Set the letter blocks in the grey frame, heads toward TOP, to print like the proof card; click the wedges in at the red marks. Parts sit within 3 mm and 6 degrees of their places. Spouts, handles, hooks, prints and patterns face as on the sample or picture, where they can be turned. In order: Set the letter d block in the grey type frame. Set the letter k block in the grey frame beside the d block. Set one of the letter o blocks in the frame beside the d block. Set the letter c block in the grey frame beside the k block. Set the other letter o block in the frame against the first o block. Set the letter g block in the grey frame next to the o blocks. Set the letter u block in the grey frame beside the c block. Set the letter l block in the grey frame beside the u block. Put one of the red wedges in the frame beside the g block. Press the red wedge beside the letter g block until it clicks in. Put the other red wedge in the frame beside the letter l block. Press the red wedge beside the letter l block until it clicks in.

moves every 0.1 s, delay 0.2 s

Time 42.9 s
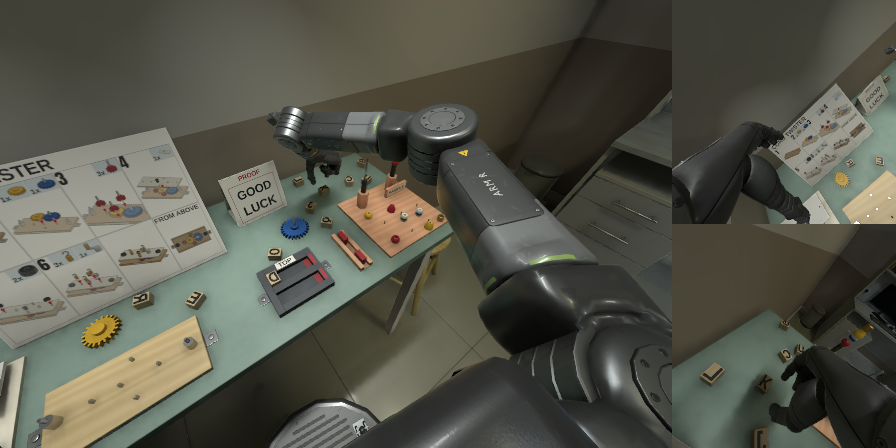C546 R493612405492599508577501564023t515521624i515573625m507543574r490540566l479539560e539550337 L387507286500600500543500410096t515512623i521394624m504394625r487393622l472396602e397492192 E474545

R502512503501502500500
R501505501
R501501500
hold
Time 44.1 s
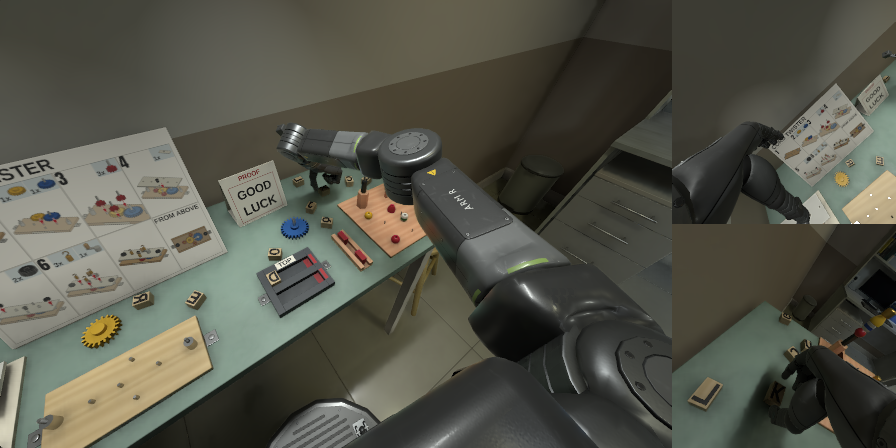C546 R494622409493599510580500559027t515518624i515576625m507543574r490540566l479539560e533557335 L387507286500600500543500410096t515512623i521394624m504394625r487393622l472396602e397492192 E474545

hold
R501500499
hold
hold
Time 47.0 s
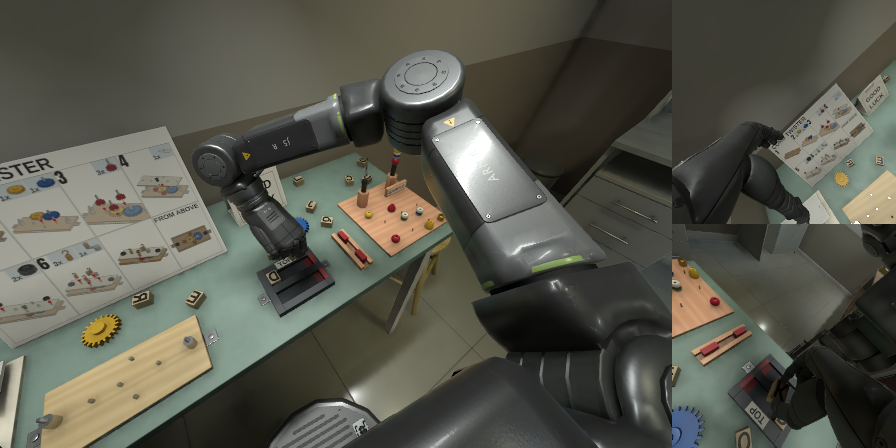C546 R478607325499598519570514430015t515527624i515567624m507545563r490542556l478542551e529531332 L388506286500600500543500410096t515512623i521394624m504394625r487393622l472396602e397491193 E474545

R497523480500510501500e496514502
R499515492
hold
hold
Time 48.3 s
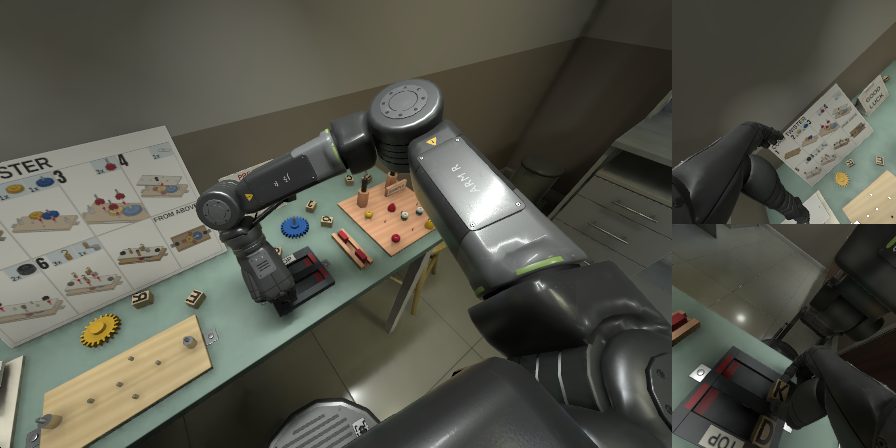C546 R476620315501598518557514419015t515527624i515567624m507545563r490542556l478542551e527540333 L388506286500600500543500410096t515512623i521394624m504394625r487393622l472396602e397491193 E474545

R498504501492500494500
R498504500496500497500
R497503498
R497502497
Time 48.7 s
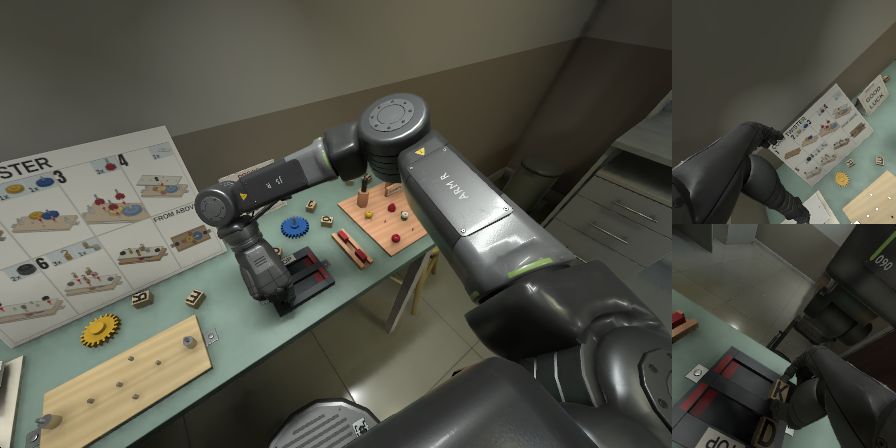C546 R476621315509599507558501418015t515526624i515567624m507545563r490542556l478542551e524545332 L388506286500600500543500410096t515512623i521394624m504394625r487393622l472396602e398491192 E474545

R498501498
hold
hold
Rt500521494i503482495r500501500
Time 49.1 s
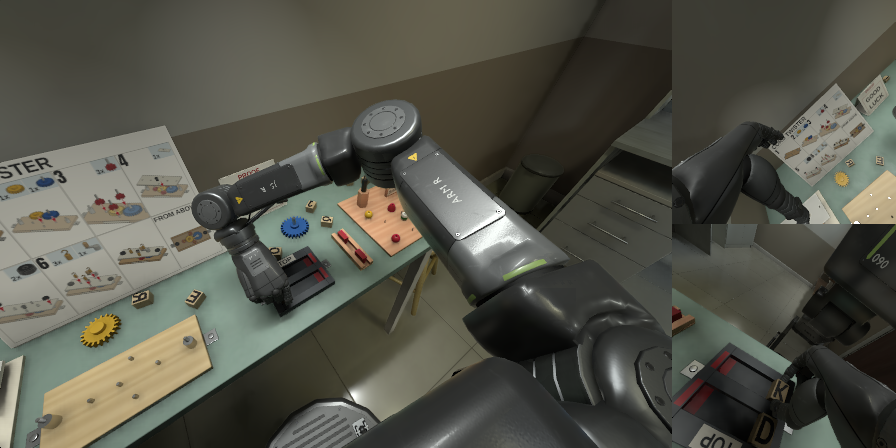C546 R474622314510599507558500418015t515526624i515567624m507545563r490542556l478542551e522545332 L388506286500600500543500410096t515512623i521394624m504394625r487393622l472396602e397491193 E474545

E502500
E518500
E548500
E582500
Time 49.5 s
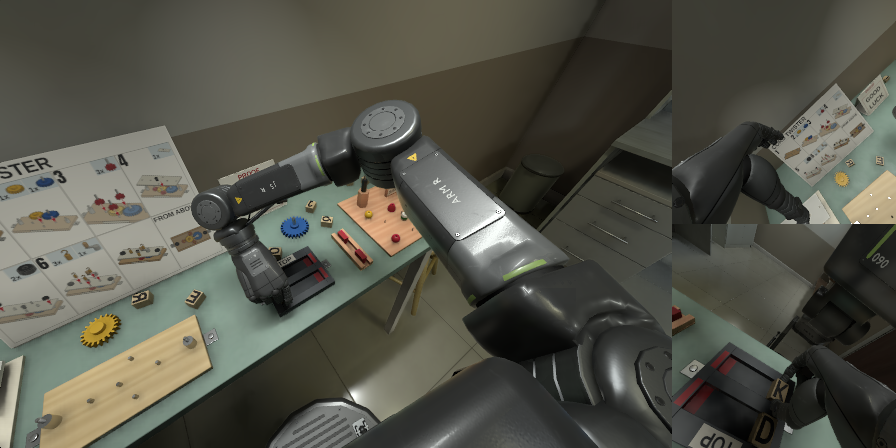C546 R475622314510599507557500418015t515527624i516568625m507545563r490543556l478542551e522545332 L388506286500600500543500410096t515512623i521394624m504394625r487393622l472396602e397491193 E475545

E607500
E616500
E605500
E578500
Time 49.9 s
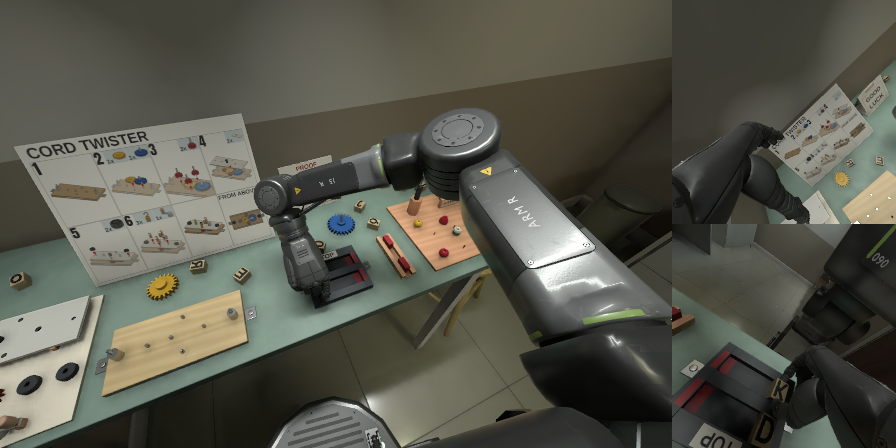C547 R506622318511599503525500403015t515527624i516568625m507545563r490543556l478542551e557545318 L415506322500600500509500400096t515512623i521394624m504394625r487393622l472396602e391491231 E495545

hold
hold
hold
hold
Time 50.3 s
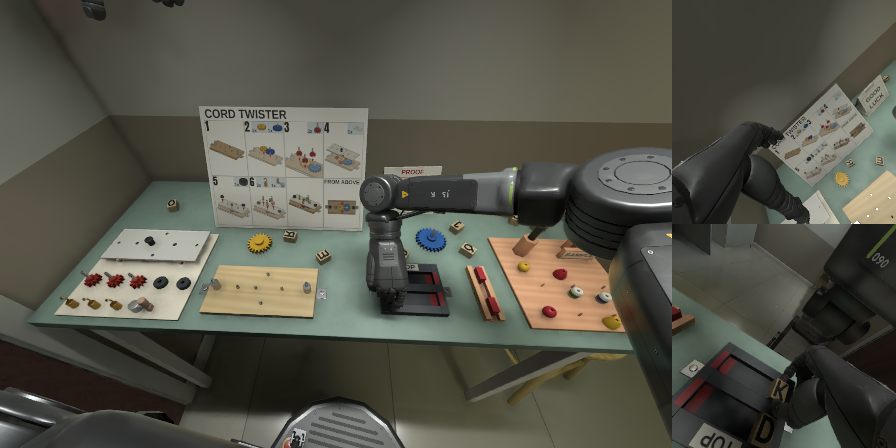C547 R534622312512599499493500400015t515527624i516568625m507545563r490543556l478542551e582545296 L449506345500600500477500403096t515512623i521394624m504394625r487393622l472396602e398491266 E514545

hold
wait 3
Li498500500m500512501r500507501l500501500
Li496500500m500543488r500533498l502518507
Li495500500m501558464r502561474l505549500
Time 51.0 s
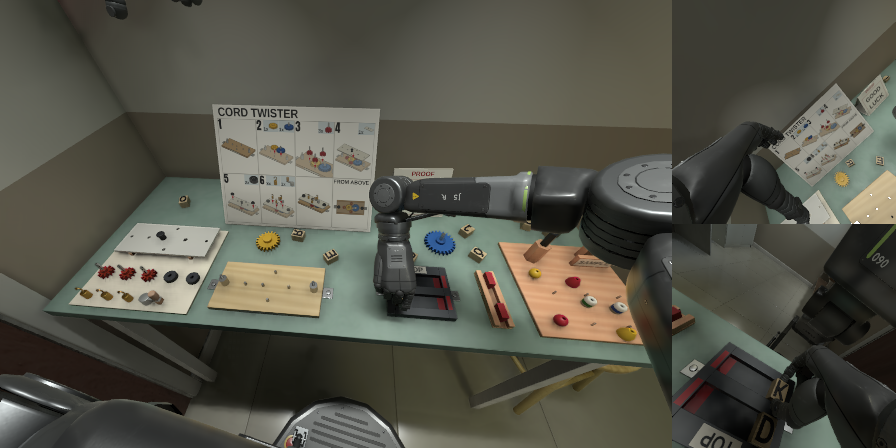C547 R535622312512599499492500400015t515527624i516568625m507545563r490543556l478542551e583545295 L450506345500600500476500403096t515512623i521394624m504394625r487393622l472396602e398491267 E514545

Lm502544455r502555453l507562474
Li498500500m502520465r504531452l505544455
Lm501505485r502507473l503515461
Lm501502493l501500480
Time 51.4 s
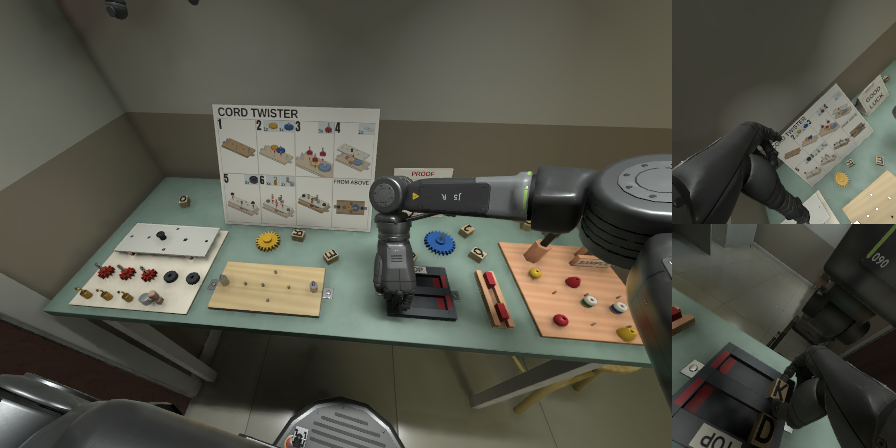C547 R535622312512599499492500400015t515527624i516568625m507545563r490543556l478542551e583545295 L450506345500600500476500403072t515512623i516396624m505454587r490458587l477456591e398491267 E514545

Lm500500495r500500494
Rt500511497i501489497 L498504499500499500500t500495501i500505501l501500496
R501499499t500501500i500499500 L493516500500497500500t500490501i500510501
R502498499t500499500i500501500 L490529495501496500500t500488501i500511501
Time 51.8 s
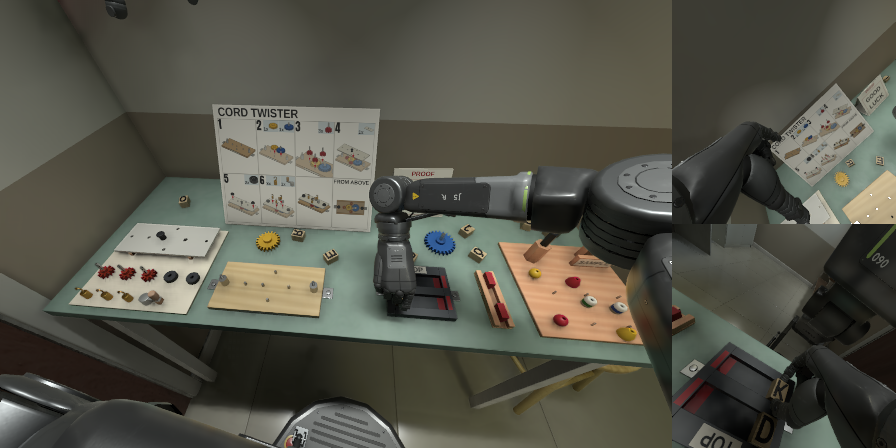C547 R535622312512599499492500400015t515527624i516568625m507545563r490543556l478542551e583545295 L450506345500600500476500403072t515512623i516395624m506456575r490460568l479461561e398492267 E514545

Rt500499500i500501500 L492539483501496500500t500487500i500513500
Rt500498500i500502500 L497542472501496501500t500488500i500513500
R501498498t500498500i500502500 L501543465501497501500t500487500i500513500
R501495498t500498500i500502500 L502543465502498501500t500486500i500513500
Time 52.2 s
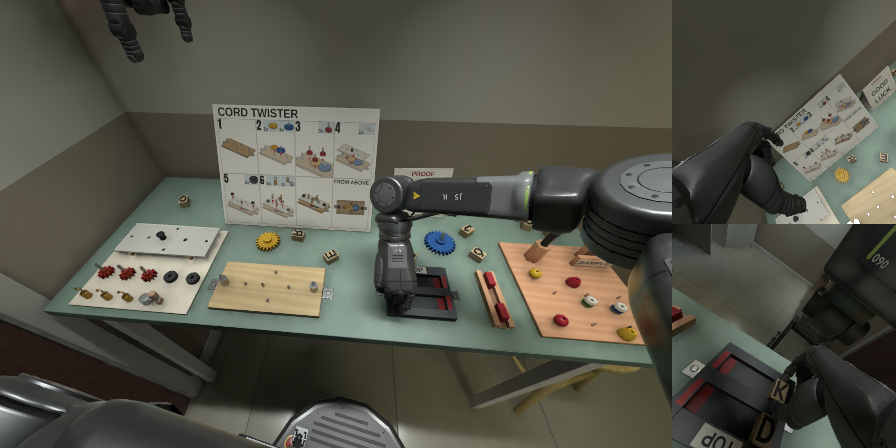C547 R536622312512599499492500400018t515525624i516570625m507545563r490543556l478542551e584545295 L447520341500600501481501402049t515497624i516410625m506456574r490460566l479461559e389499262 E514545

R501492499t500497500i500501500m500499503r500499502l500499501 L498545469t500493500i500503500
R501486500500499500500m500499507r500500504l501498505 L492547477500500501500t500491499i500509499m500500499r500499499l500500499
R502478500t500498500i500501500m500498507r500499505l500499504 L486549487500500501500t500502500i500501500m500501500r500499500l500500501
R505476498499497500500m499499507r500497505l501498504 L485544495500499501500t500498500i500504500l500500501
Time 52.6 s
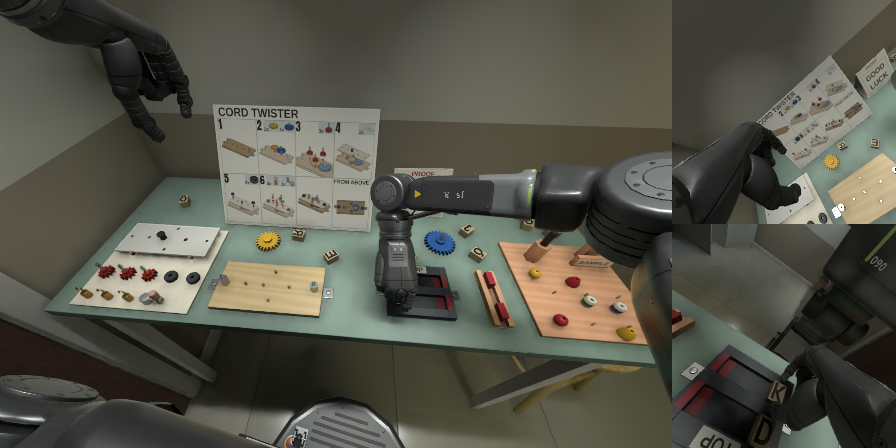C547 R536620312512599500492500400021t515522624i515572625m507544564r490542557l478541551e584543295 L445540328499600503484503401030t515484624i516422625m506456574r490460566l479461559e378513258 E514545

R509481496500494501500t500499500m499500505r500497504l500499504 L489530501500499501500t500494500i500506500l500501500
R513487494500492501500r500498503l501499504 L492518503t501476495i502523495m500500498r500500497l500500498
R514488494500491500500r500500502 L493514504500499501500t500499500i499500500m500499500r500501500l501500500
R513489494500491500500r500500502 L492514504t500505501i499493501r500500501
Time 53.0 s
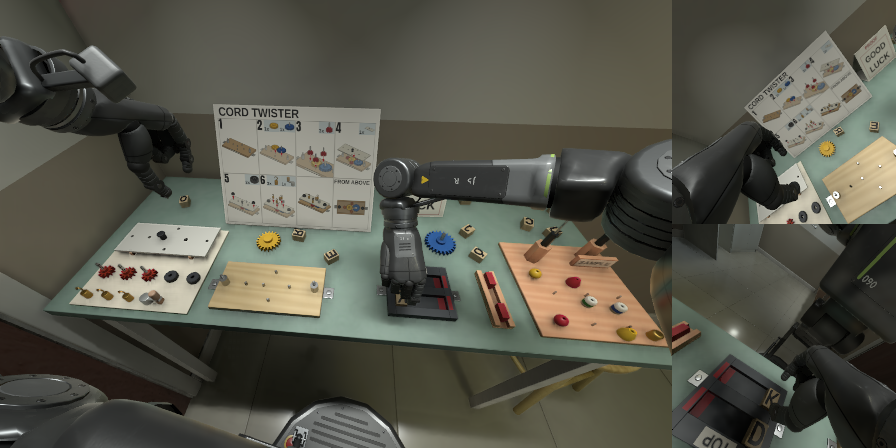C547 R538611311511599500499500400022t515521624i515573625m506543573r490540563l478539557e588538293 L440556327499600504485504401021t515479624i516429625m506457574r490460566l479461560e372530261 E514545

R513488494500491500500m500500501l500500501 L491514504500499501500l500500501e495535510
R518488492500487501500r500501501 L489517508m500500501e497514496
R527488488500480501500 L485523515500498501500e496490479
R535488484499475501500e521485485 L480528518500496500500e498482475
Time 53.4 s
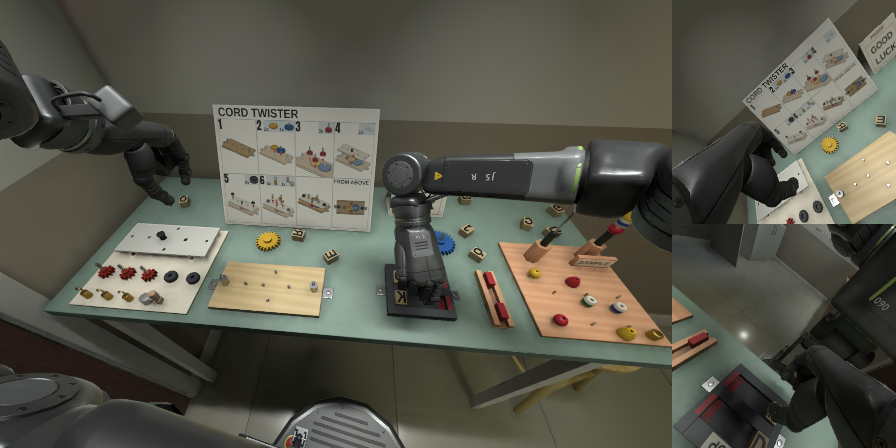C547 R544607309511599502513500401023t515521624i516573625m506543574r490540565l479539559e592535290 L436563329498600504486503401022t515479624i515427625m506456574r490460566l479461560e369542263 E514545

R540487481499471501500e520474480 L476530523500495500500
R544485480499468501500e525473474 L472531530500495500500
R545485480499467501500e528475469 L470530534500494500500
R546484481499466501500e529474463 L471528537500493500500
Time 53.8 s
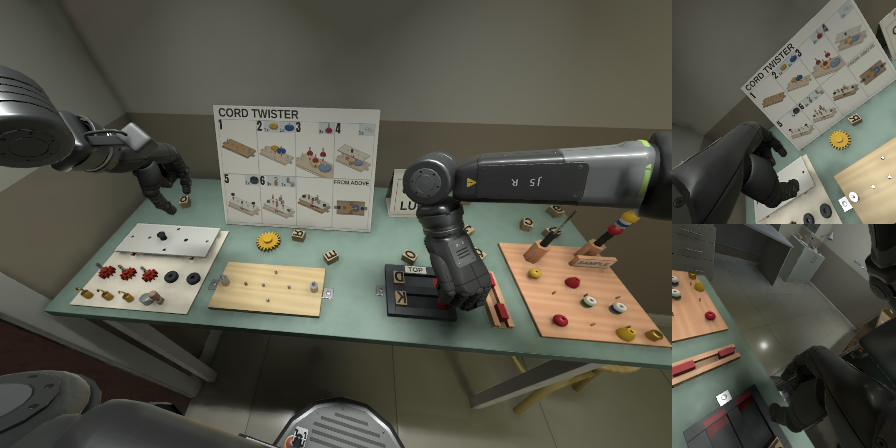C547 R559601302507600505551501414023t515521624i516573625m506543574r490540566l478539559e602525281 L426576339498600503491503400023t515479624i515427625m506456574r490460566l479461560e369538258 E514545

R547482480499466501500e532479456 L471525539500493500500
R547480480498466500500 L471525540500492500500
R547479480498467500500 L472523539500492500500
R547478480498467500500 L472522540500492500500
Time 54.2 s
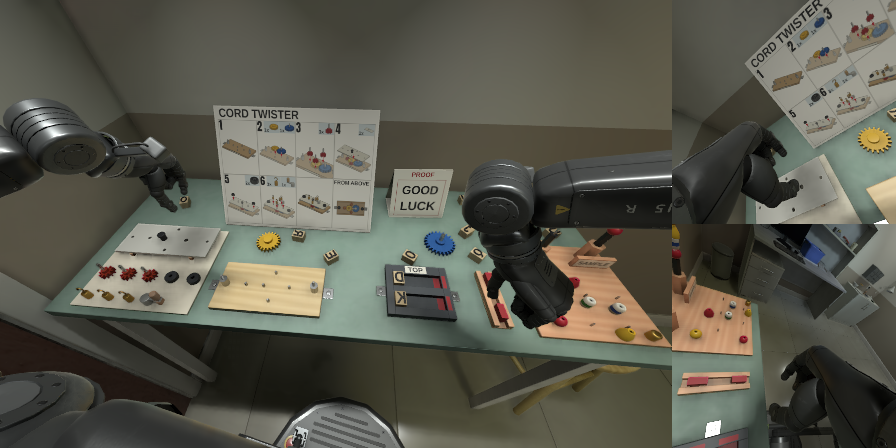C547 R578594293502600506586502449023t515521624i516573625m506543574r490541566l478539559e617517262 L413588355498600502501502400023t515479624i515427625m506456574r490460566l479461560e370545265 E514545

R546477480499466500500 L472522541500492500500
R546477481499466500500 L471523542500491500500
R545477481499467499500 L472523540500491500500
R543479482499468498500 L474523538499491500500
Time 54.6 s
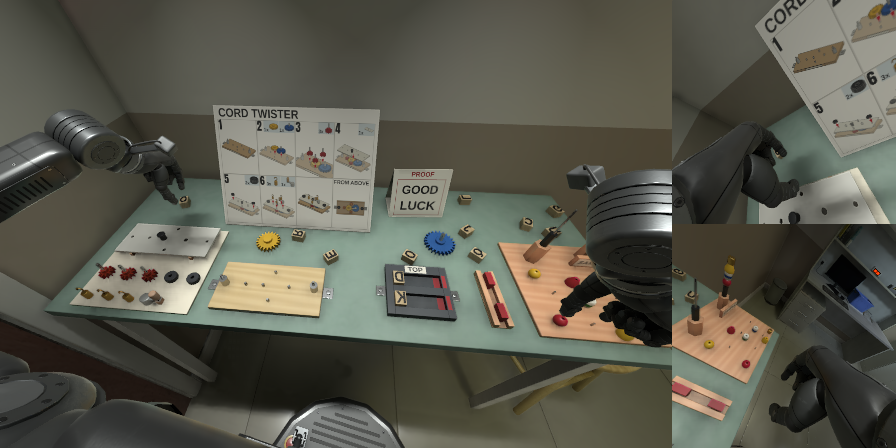C547 R598585285498600504600502498023t515521624i516573625m506543574r490541566l478539559e634526229 L400598372499600501513501401023t515479624i515427625m506456574r490460566l479461560e373560277 E514545

R542479482498469498500 L475524536499492500500
R541480483498469499500 L476526535500492500500
R537482484499472499500 L479527528501493500500
R530486487499479498500 L487524517501495500500
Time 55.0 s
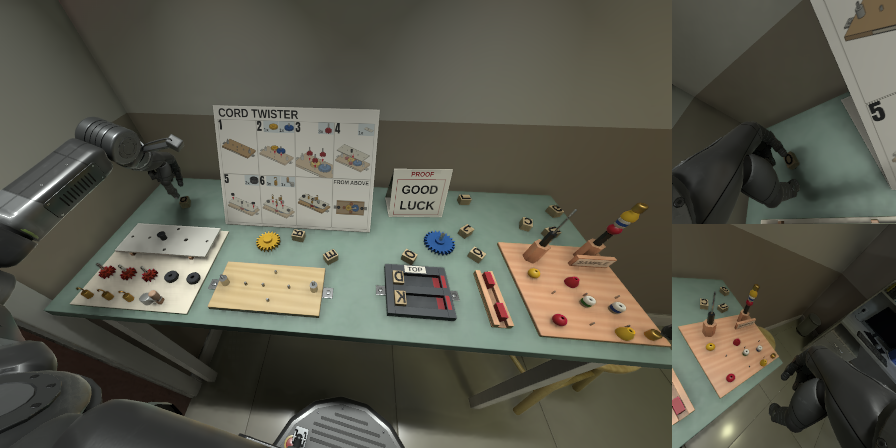C547 R616575277498600501590501543023t515521624i516573625m506543574r490541566l478539559e637552201 L388609388499600499524499403023t515479624i515427625m506456574r490460566l479461560e382572290 E514545

R519491492499486498500e494516486 L493517508501496500500
R508496497 L496509503
L498503501
hold
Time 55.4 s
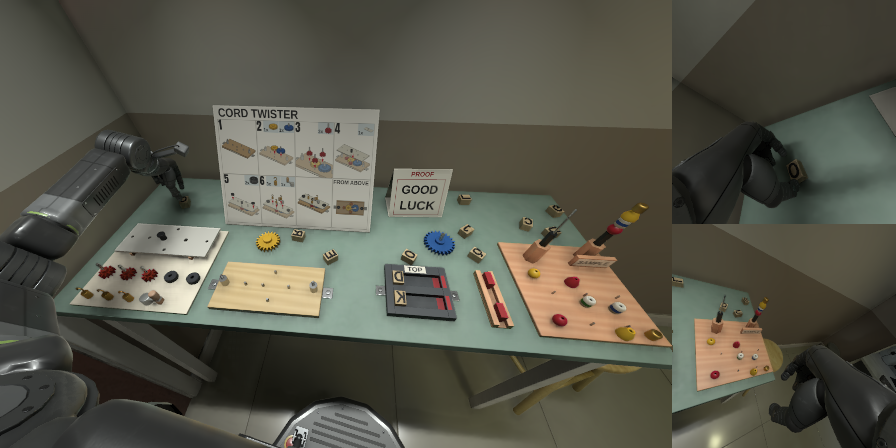C547 R626570273499600500575501566023t515521624i516573625m506543574r490541566l478539559e634562193 L383617395500600500531500405023t515479624i515427625m506456574r490460566l479461560e386575293 E514545

R500500500
hold
hold
hold
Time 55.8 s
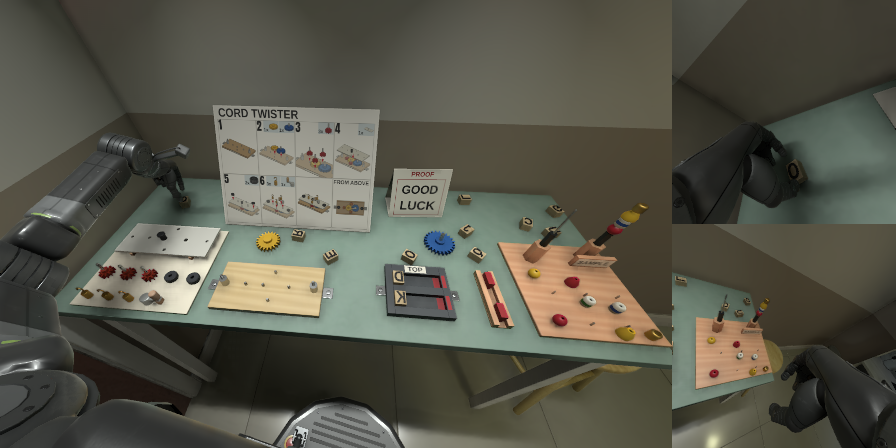C547 R626570272499600500575501566023t515521624i516573625m506543574r490541566l478539559e634562193 L383618395500600500531501405023t515479624i515427625m506456574r490460566l479461560e386575293 E514545

hold
R500500502
hold
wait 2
L500504500499501499500t500503500i500497500
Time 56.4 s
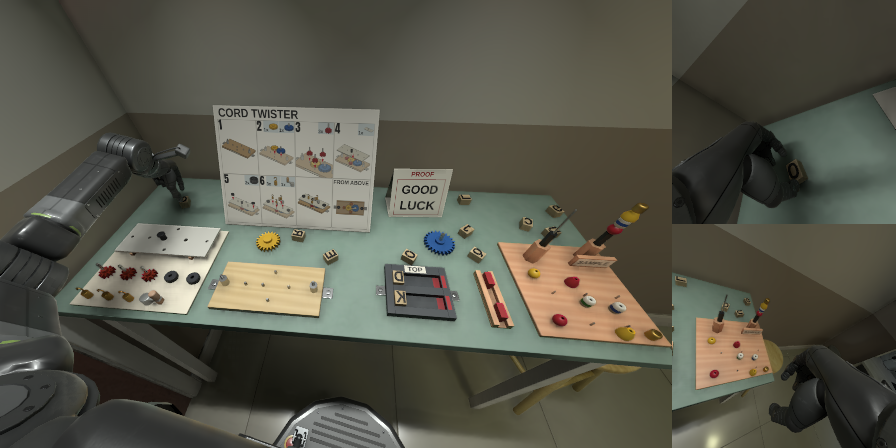C547 R626570273499600500575501566023t515521624i516573625m506543574r490541566l478539559e634562194 L383618395500600500531501405023t515479624i515427625m506456574r490460566l479461560e386575293 E514545

L499508500
R500500500 L500510500
L500510500
L500508500
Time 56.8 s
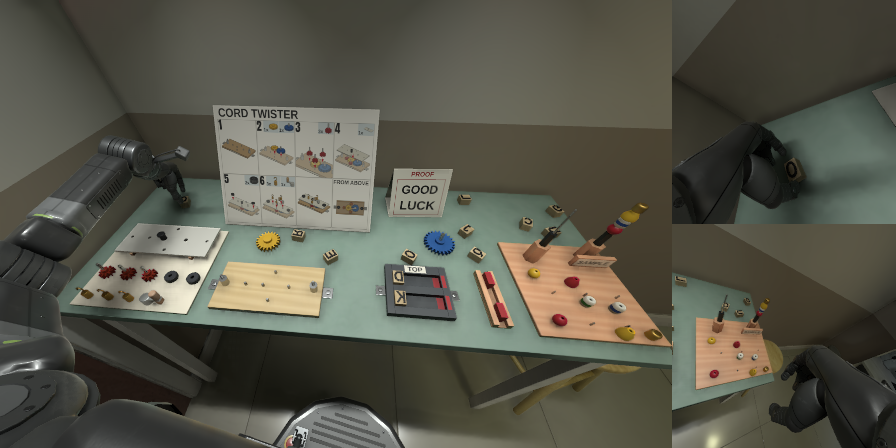C547 R626570273499600500575501566023t515521624i516573625m506543574r490541566l478539559e634562194 L383621395500600499530499405027t515482624i515424625m506456574r490460566l479461560e386576293 E514545

L501506500
L501503500
hold
hold
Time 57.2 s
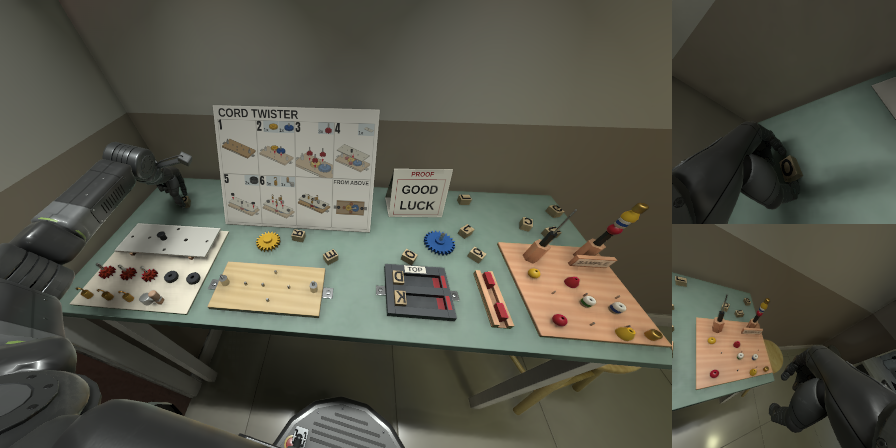C547 R626570273499600500575501566023t515521624i516573625m506543574r490541566l478539559e634562194 L383624395500600499530499405027t515482624i515424625m506456574r490460566l479461560e386577293 E514545

hold
Lt500493500i500505500
L501500500t500488500i500511500
Li500512500
Lt500496499i500503499r500500499
Lt501490497i502510497m500500498r500500497l500500498
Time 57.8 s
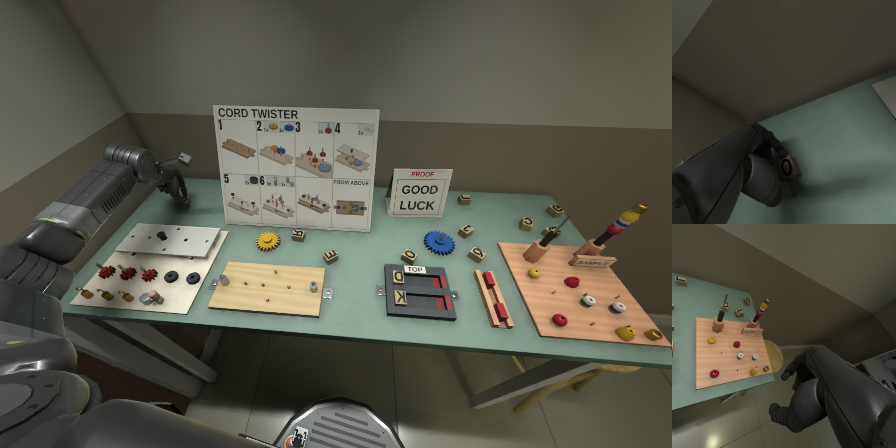C547 R626570273499600500575501566023t515521624i516573625m506543574r490541566l478539559e634562194 L383624395500600500530499405016t515475625i515430626m506456574r490460566l479461560e386577293 E514545

L500498500t502482494i503517494m500500497l501500497
L502491499501499500500t502479494i503520494m500500497r500500497
L507481497m500500497r500500497l501499497
L520476488501500500500m500500497r500500497
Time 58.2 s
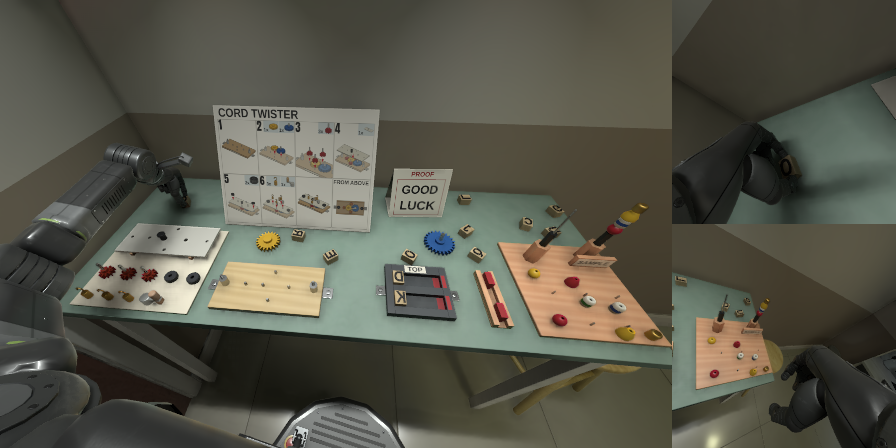C547 R626570273499600500575501566023t515521624i516573625m506543574r490541566l478539559e634562194 L383623395500600500531499405014t515473624i516432625m506456572r490460564l479461557e386577293 E514545

L532474481501502500500m500500497r500500497l500500498
L540475476500506501500m500500497r500500497l500500498
L544476475499509502500
L545479475498511502500m500500497r500499497l500499498e493489494
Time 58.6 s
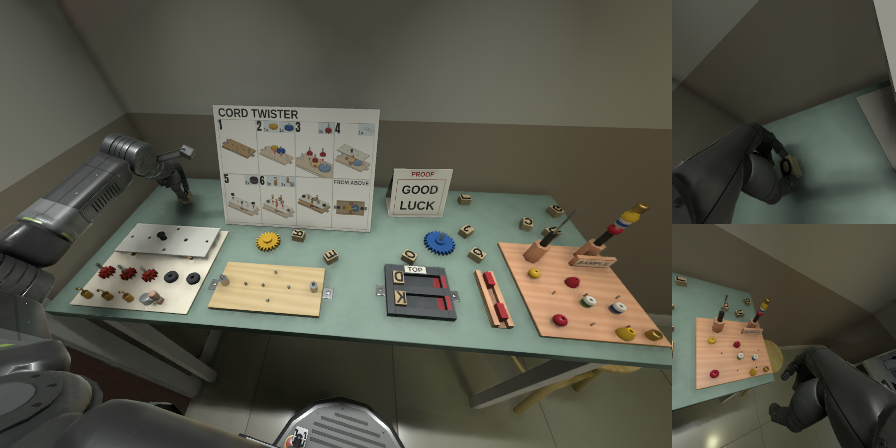C547 R626570273499600500575501566023t515521624i516573625m506543574r490541566l478539559e634562194 L393613389500600502529502404014t515473624i516432625m506456569r490460560l479460555e381573288 E514545

L546480475497511502500e496491498
L547483475497511502500m500500497l500499498e500496502
L549485476497511502500e504501506
L549487477497510502500m500499498r499499499l500499499e508504511
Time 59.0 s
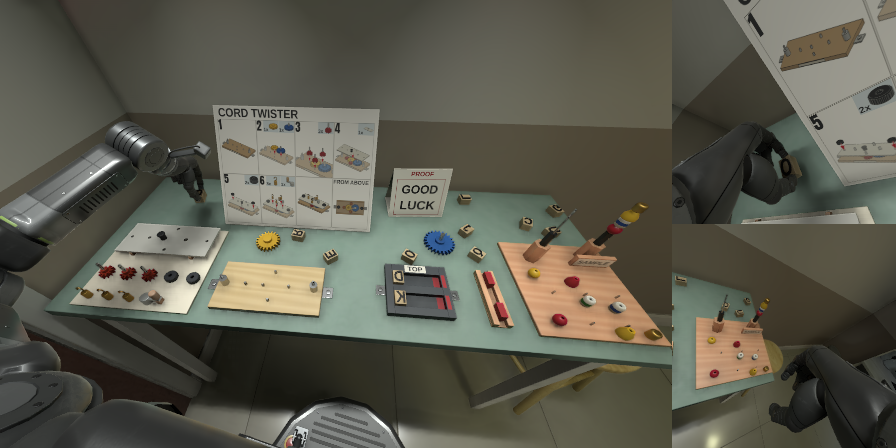C547 R626570273499600500575501566023t515521624i516573625m506543574r490541566l478539559e634562194 L412604378496600500514500401014t515473624i516432625m506456565r490459557l478459552e379570286 E514545

L550489477497509501500
L550492478497507501500
L551495479498506500500r500498499
L551498480498504500500
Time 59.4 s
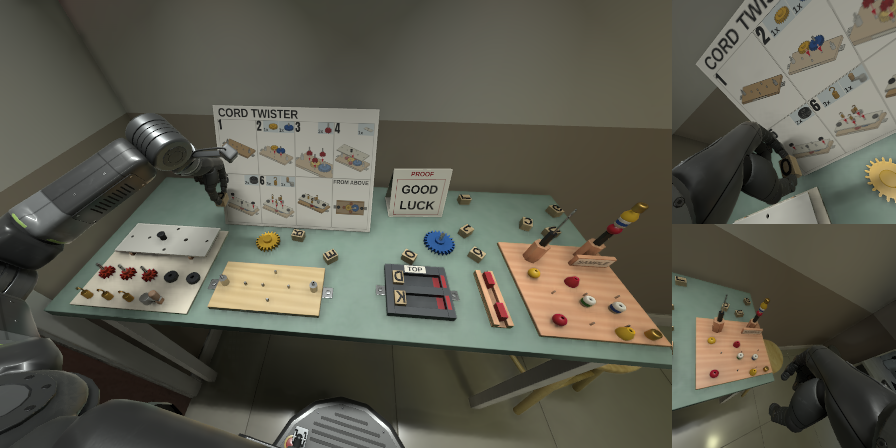C547 R626570273499600500575501566023t515521624i516573625m506543574r490541566l478539559e634562194 L433599368493600497500497400014t515473624i516432625m506455563r490458556l478458551e383573292 E514545

L551500481498503499500
L552501482
L551503482499501499500
L551505482498500498500
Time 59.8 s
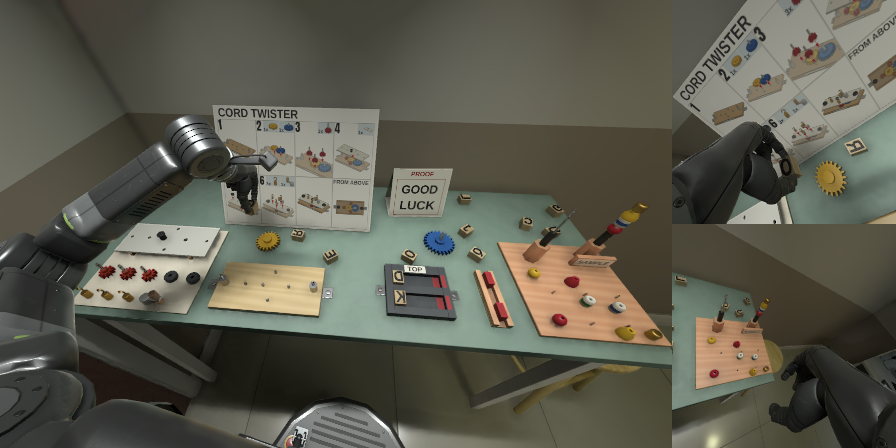C547 R626570273499600500575501566023t515521624i516573625m506543574r490541566l478539559e634562194 L455599359494600495494495400014t515473624i516432625m506455563r490457556l478458551e394579302 E514545

L551506483498499498500e537509523
L550505483498499498500e534498523
L551505483499499498500e533489524
L550505483499499498500e534484523
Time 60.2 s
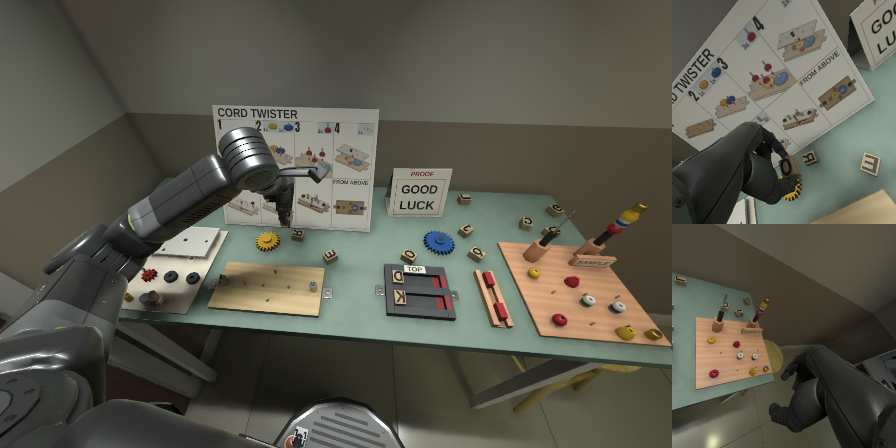C547 R626570273499600500575501566023t515521624i516573625m506543574r490541566l478539559e634562194 L477601351496600493495493400014t515473624i516432625m506455563r490457556l478458551e410582312 E514545

L551505482498498498500e538479523
L551505482e541476522
L550504482498499499500t503480494e544475519
L551503481498499500500e547471517
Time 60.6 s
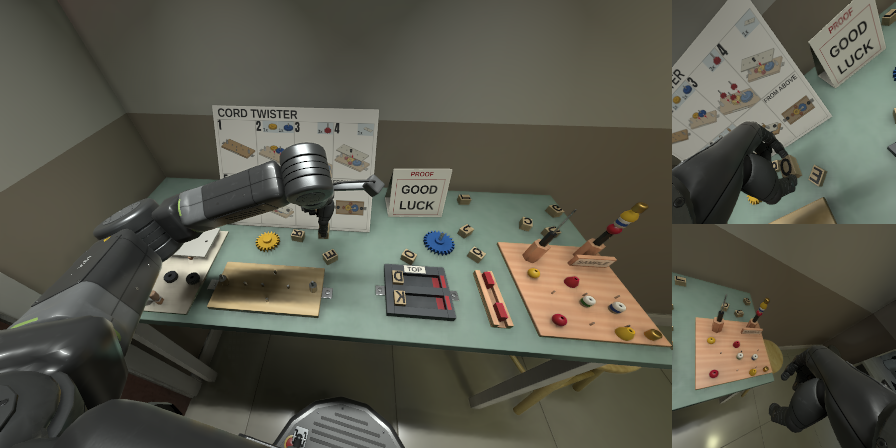C547 R626571273499600500575501566023t515521624i516573625m506543574r490541566l478539559e634562194 L500604343498600491497491400014t515473624i516432625m506455563r490457556l478458551e426574322 E514545

L550503480498499500500e548469513
L550504480498500500500e550473508
L550505480497501499500e550483502
L547508480497502499500e548487498
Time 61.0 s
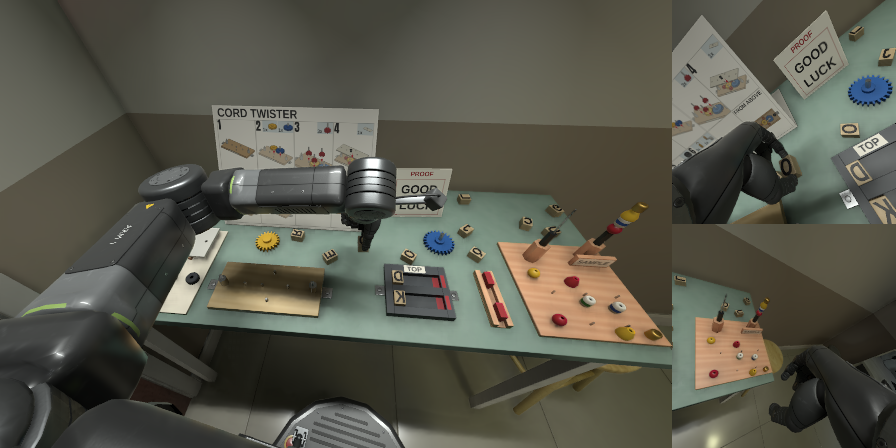C547 R626571273499600500575501566023t515521624i516573625m506543574r490541566l478539559e634561194 L521605335498599489498489401014t516473624i516432625m506455563r490457556l478458551e447562327 E514545

L542512480498503499500e543495495
L529516485499504498500e529505495
L514518490499504498500e512510497
L503512496499503498500
